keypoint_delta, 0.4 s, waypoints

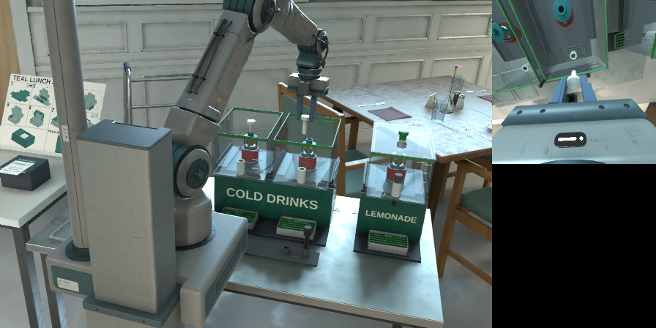R 192 514 1460, 0 100 0, 92 0 -40, 26. Base. Camera 1620, 1 42 91, 100 -3 0

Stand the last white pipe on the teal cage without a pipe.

R533535613523499488478499514 B500500500
